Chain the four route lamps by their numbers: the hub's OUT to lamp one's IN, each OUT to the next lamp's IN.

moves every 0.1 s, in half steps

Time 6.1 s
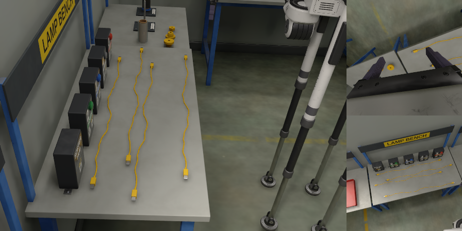C537 R558666678500600500486500401110e642622709

hold
B502502500
B505506500
B511513500
B517519500
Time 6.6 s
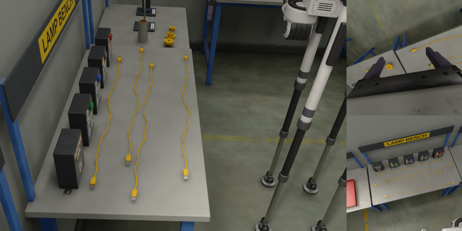C537 R554666675500600500486500401110e639622707

B522525500
B525529500
B529534500
B532537501
B534539501
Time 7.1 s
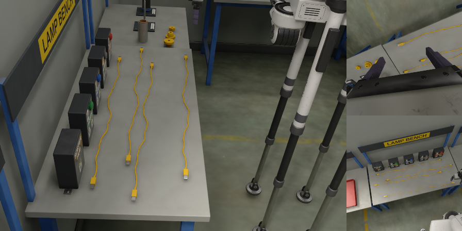C537 R536666660500600500486500401110e622622692

B535540500
B535540500
B534540500
B533538500
B531535500
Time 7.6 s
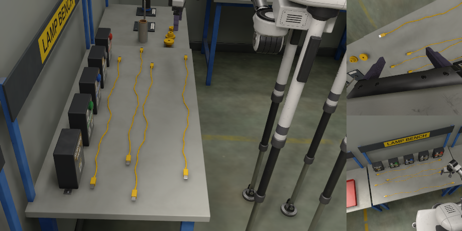C537 R514666641500600500486500401110e600622673

B527531500
B523527500
B519522500
B514517501
B509510501
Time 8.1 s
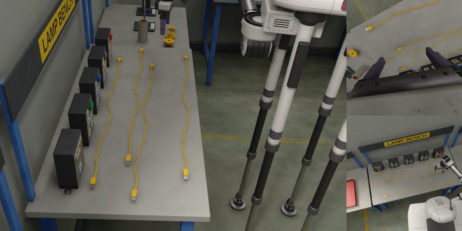C537 R501666630500600500486500401110e586622661

hold
hold
hold
hold
hold
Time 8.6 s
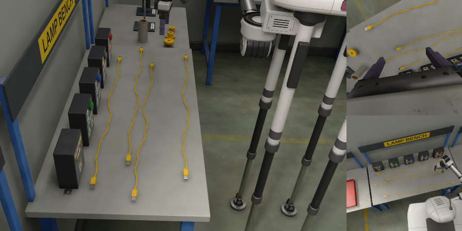C537 R501666630500600500486500401110e585622661

hold
hold
R496504483500506497477
R490508461500512494460
R482516430498520490460
R477522406494528486460
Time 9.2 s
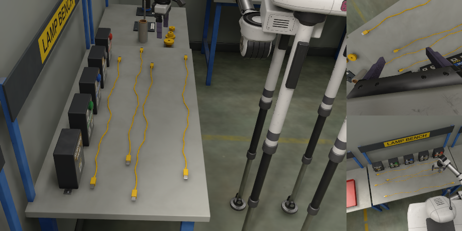C537 R499668621504600499477500403110e578620659

R472526391493534483500
R469526383493536483460e400512480
R470526378491536483460
R470528381489536485465
R470528381488536486500
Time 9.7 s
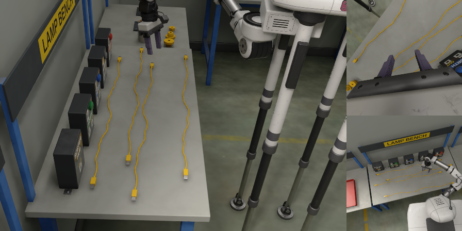C537 R492675590518598489446500416049e552621652

R468526380488536486500
R467526378485536487500
R467528378484536488500e431514457
R466528380485536489500e437516456
R466526380484536491500e440522456
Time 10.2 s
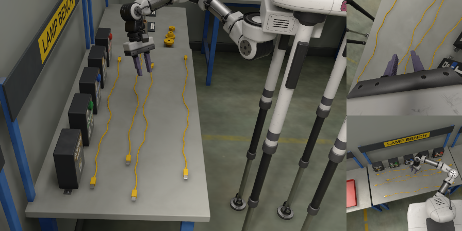C537 R484683556524592470421500438035e532625640

R464526379481536491500
R463526380483536492500
R461528382481538494500
R461528379480538495500
R460528380481536497500
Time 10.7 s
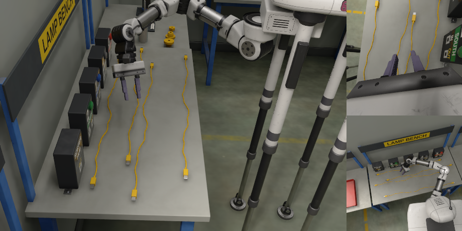C537 R475690523518584449405501468035e517633626

R460526380480536498500e460516445
R459526382480538498500
R457526383480538501500
R457528383480536504500
R457528383480536504500
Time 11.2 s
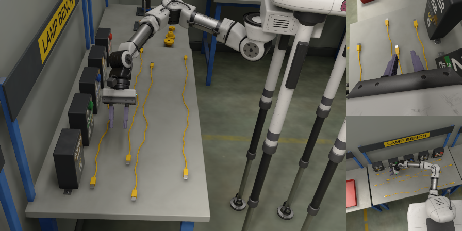C537 R465698490499574432400500501035e507637608

R456526385480538504500
R457526386482538505500
R461528394483534507500e490438367
R463528404483530507500e509420344
R462526425486524506500e519434350
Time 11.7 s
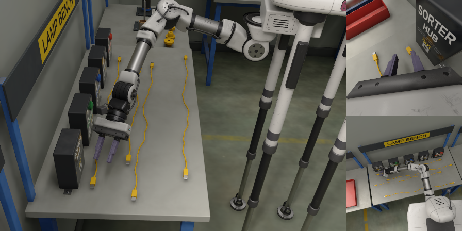C537 R456707459475562425405501533035e503627575

R461526448490518508500e521466381
R469524475495510506500e512494427
R478520494e503508470
R487512502e498508493
R496504502500502500500e499504499
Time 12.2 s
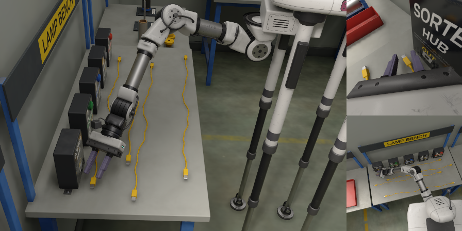C537 R449713452467557425409500540035e505625559

Re500500497
hold
hold
hold
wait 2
R499510501
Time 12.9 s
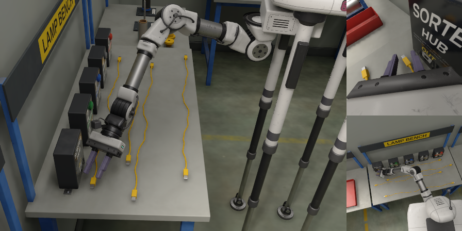C537 R449713452466557425409500541035e506625559

R499520501
R499530501
R499534501501500501500
R499526501e496518499
R499514501e495516506
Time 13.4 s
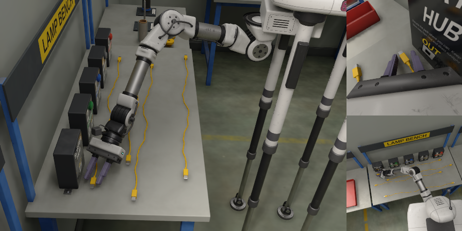C537 R449720452466557426409499541035e504629557

R500508503e497508503
R500502500500500500465e500500500
Re500500497
R499500499
hold
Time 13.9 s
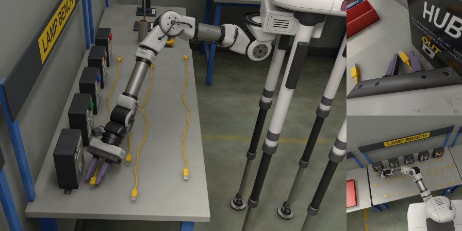C537 R449721452466557426409499541021e504630557

hold
hold
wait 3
R500492500
R501482499500502500500
R503468500500510500500e519454476
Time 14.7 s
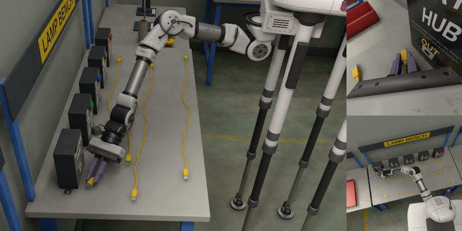C537 R449719452466557426409499542015e505628557

R506460503500516500500e527440470
R506460503500520500500e523448480
R504470504500522500500e517466491
R503480506499522499500e514474491
R504482504500522497500e515476487
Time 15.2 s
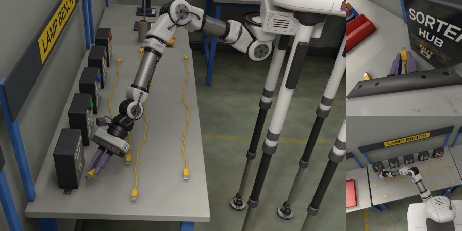C537 R450710454453557433418500557015e510617553

R504480504500522500500e516474485
R507480507500532500500e523472475
R509476511500546500500e527472467
R513484515501554499500e520486466
R515496516501558499500e503510473
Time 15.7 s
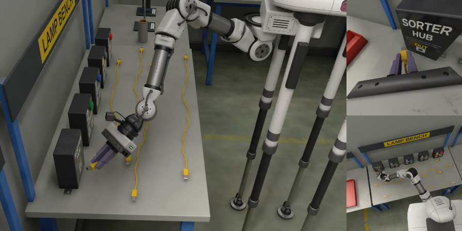C537 R452704456433557453443500582015e516610547

R515510516500558500500e486540479
R518522516500556500500e478562480
R512528516500552500500e476574479
R504532514500548500500e478582477
R489530512500534500500e481576485
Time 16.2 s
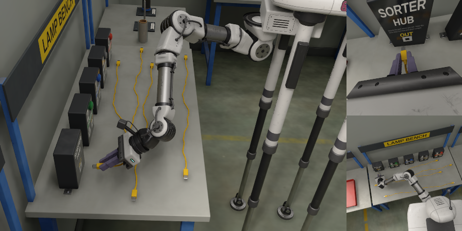C537 R455710460419558492490500599015e511626541

R475524507500520500500e486560495
R472512504e488542505
R477504501499502501500e490528508
R486502501e495514506
Re499504501
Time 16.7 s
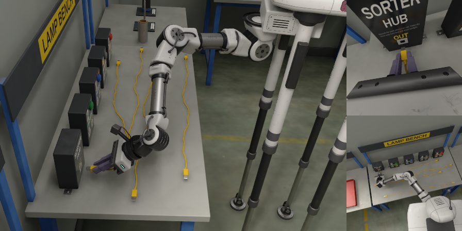C537 R450713461418558499499500600015e508637541

hold
hold
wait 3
R493496502
R486494504501500501500
R482494502
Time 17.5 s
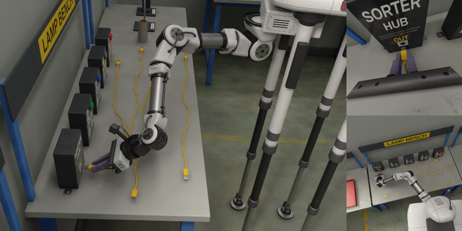C537 R448713462418557499499500600015e508637541

R480496501499500501500
R480498501
R483500501
R480500501500502503500
R477500501
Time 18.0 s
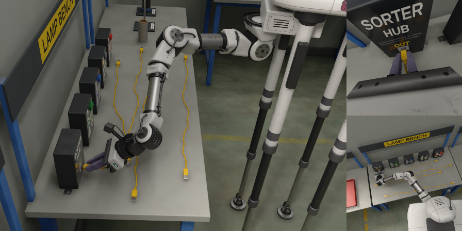C537 R444712461418557499499500600015e507638541

R475500501500500506500
R475500501
R475500501
R477500501
R486500501500498503500
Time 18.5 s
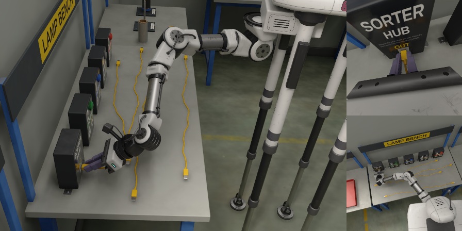C537 R443712461417556500500500600015e507639541

R496500502500498500500
R499500501
hold
hold
R492500500500502503500
R486500501500502506500
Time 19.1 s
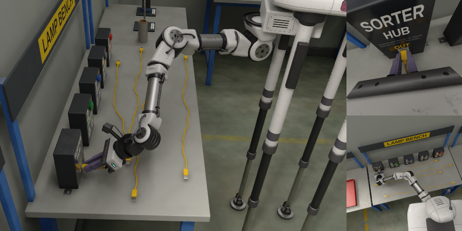C537 R443712461417556500499500600015e507639541

R480502501499500507500
R475502501499500507500
hold
hold
R490500502500498500500
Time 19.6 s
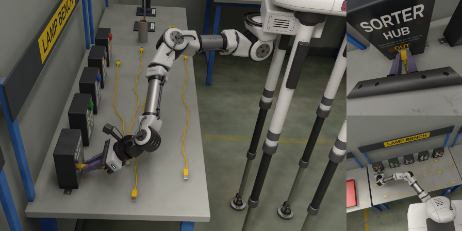C537 R442712461416554500500500600015e507640541

R501498501500498494500e499490504
R504498501e501488499
Re501494499
hold
hold
R501500501500502500517
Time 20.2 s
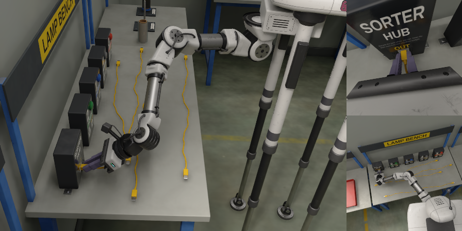C537 R442712462417556499499500600015e507638541

R500500500
hold
R501498501
R507496501
R513492504500500500504
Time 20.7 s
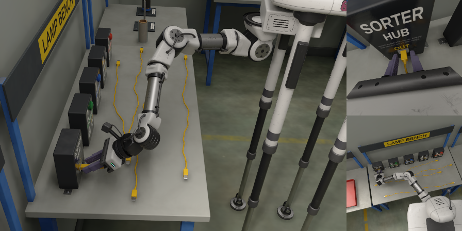C537 R443712462417556500499500600032e507638541

R519484520500504500500
R523478543499508499500
R522476574500512497500e483480563
R515478603500518497500
R509480618497522497500
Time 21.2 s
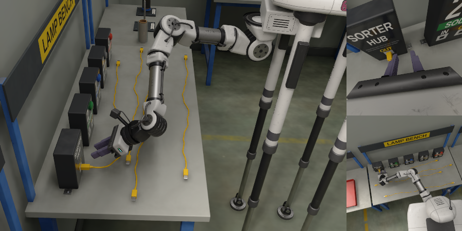C537 R448707477418557507508500600033e504632554

R509482624498522496503e489482595
R509486627498522496500e492492598
R506486627498522496500
R506488627498522496500
R506490627500524497500e508500599
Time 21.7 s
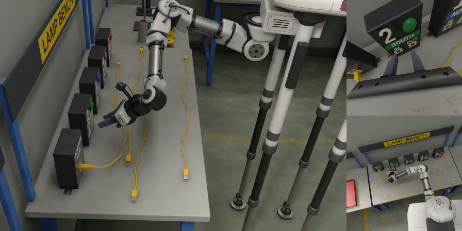C537 R450702511423561521528502596036e503627580

R506490627500524497500e512506597
R505492626498522496500e520494591
R505494626497522497500e529482588
R506496627497522497500e532500593
R506498627500522497500e533516595
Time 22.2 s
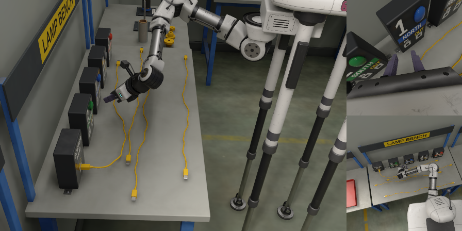C537 R451700546431563535547503588036e509627607

R505498626500522497500
R505500626498524496500
R505500626498522496500
R503502624498522496500e551488565
R503504624498522496500e551488557
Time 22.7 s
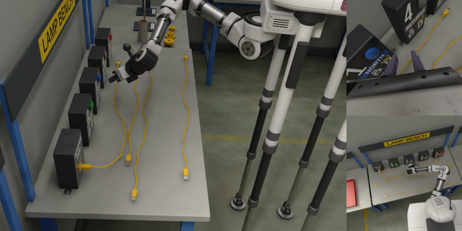C537 R452700581442566548565502576036e521627629

R503506624499522499500e551494554
R503506624499522499500e551498551
R503508624498522496500e549498544
R503510624498522496500e547502540
R502510623499522499500e543506536
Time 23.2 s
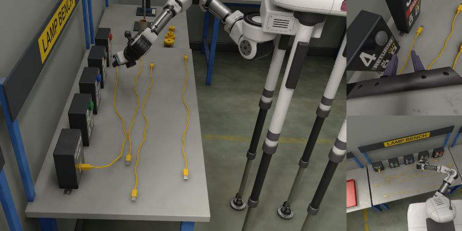C537 R452702615455569557579501561036e535626642

R502512623497522497500e538508532
R502516617498520496500e533510527
R498520606500518497500e522516520
R491526581499514499500e508522512
R487530553499510499500
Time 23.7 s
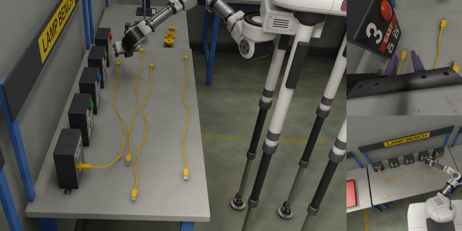C537 R451707644468571563589500546036e542630649

R489526525
R490520505
hold
R499502499
hold
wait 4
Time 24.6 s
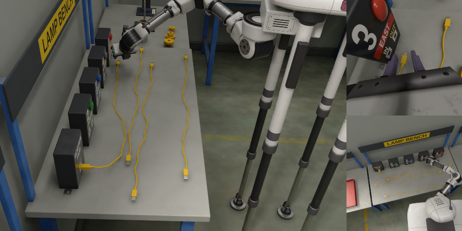C537 R449712647469571563590500544036e540633649

R496512499
R491524498
R490534496501502501500
R491536498
R494530497
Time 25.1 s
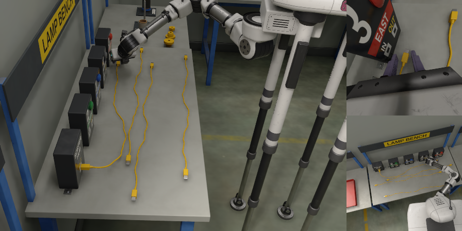C537 R447718647469570564590500543036e537638648

R497518497
R500508500
R501502501500500500464
hold
hold
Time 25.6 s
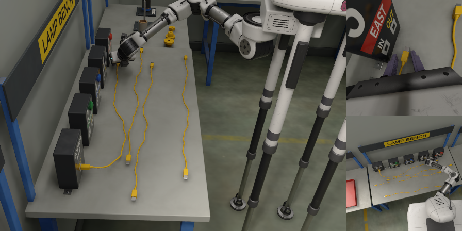C537 R447721647469570564590500543035e536640648

R499500501
hold
hold
hold
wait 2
R501492499
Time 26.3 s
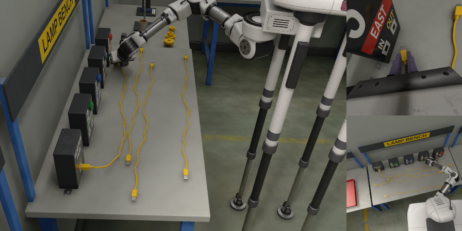C537 R447721647469570564590500543015e536640648

R503482494500498500500
R509470478500492500500
R516460458500484500500e517460502
R522456431500476500500e518452500
R527460408500468500500e518458500
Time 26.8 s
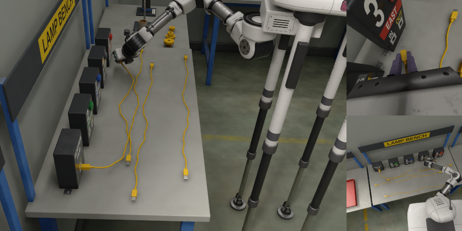C537 R451711635460570559583500556015e540632648

R529466394500464500500e515462498
R527474387499462499500e508476497
R521480384499460499500e505510507
R517482383500460500500e494516503
R514490380500460500500e481502488
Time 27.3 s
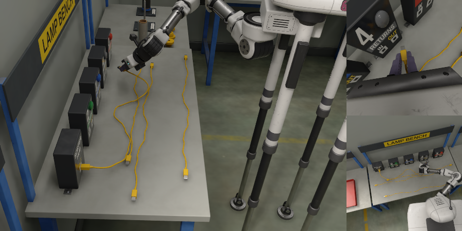C537 R458705604441570540557500582015e542629649

R509496376500458500500
R504502377500458500500
R500508378499458499500
R495516377499458499500
R491520379500458500500
